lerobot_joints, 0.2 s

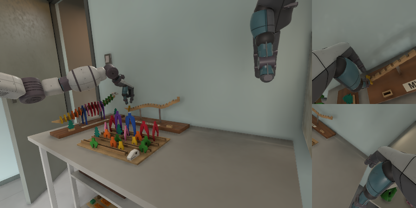R joints 44 139 -41 116 -32 21 155, 518 -620 326, 0 0 -100, 100 0 0, 119, tips 21 -14 152, 30 130 154, 6 130 155. L joints 100 29 -59 70 44 -70 33, 995 178 152, 3 2 -100, -100 3 -3, 10, tips 21 -37 153, 23 -79 155, 9 -55 92. Torso joints 387. Base. Camera 90 -601 338, 84 51 -18, 51 -86 -6
{"right_j1.pos": 44.0, "right_j2.pos": 138.7, "right_j3.pos": -40.8, "right_j4.pos": 116.0, "right_j5.pos": -31.6, "right_j6.pos": 21.4, "right_j7.pos": 155.2, "right_grip.pos": 100, "right_thumb_x.pos": 21.3, "right_thumb_y.pos": -13.6, "right_thumb_z.pos": 151.9, "right_index_x.pos": 30.0, "right_index_y.pos": 129.6, "right_index_z.pos": 153.6, "right_middle_x.pos": 5.7, "right_middle_y.pos": 130.2, "right_middle_z.pos": 154.5, "left_j1.pos": 100.0, "left_j2.pos": 28.7, "left_j3.pos": -58.8, "left_j4.pos": 70.5, "left_j5.pos": 43.6, "left_j6.pos": -69.8, "left_j7.pos": 33.3, "left_grip.pos": 8, "left_thumb_x.pos": 21.4, "left_thumb_y.pos": -36.5, "left_thumb_z.pos": 153.1, "left_index_x.pos": 23.2, "left_index_y.pos": -79.3, "left_index_z.pos": 154.7, "left_middle_x.pos": 8.8, "left_middle_y.pos": -54.6, "left_middle_z.pos": 92.2, "t1.pos": 386.6, "forward.pos": 0.0, "left.pos": 0.0, "turn_left.pos": 0.0}

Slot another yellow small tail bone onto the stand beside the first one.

{"right_j1.pos": 44.0, "right_j2.pos": 138.7, "right_j3.pos": -40.9, "right_j4.pos": 116.0, "right_j5.pos": -31.6, "right_j6.pos": 21.4, "right_j7.pos": 155.2, "right_grip.pos": 100, "right_thumb_x.pos": 21.2, "right_thumb_y.pos": -13.5, "right_thumb_z.pos": 151.9, "right_index_x.pos": 30.0, "right_index_y.pos": 129.5, "right_index_z.pos": 153.6, "right_middle_x.pos": 5.7, "right_middle_y.pos": 130.2, "right_middle_z.pos": 154.5, "left_j1.pos": 99.2, "left_j2.pos": 30.2, "left_j3.pos": -58.3, "left_j4.pos": 76.7, "left_j5.pos": 46.5, "left_j6.pos": -71.4, "left_j7.pos": 30.2, "left_grip.pos": 9, "left_thumb_x.pos": 21.4, "left_thumb_y.pos": -36.5, "left_thumb_z.pos": 153.4, "left_index_x.pos": 22.8, "left_index_y.pos": -80.3, "left_index_z.pos": 155.1, "left_middle_x.pos": 8.8, "left_middle_y.pos": -54.7, "left_middle_z.pos": 92.6, "t1.pos": 386.6, "forward.pos": 0.0, "left.pos": 0.0, "turn_left.pos": 0.0}
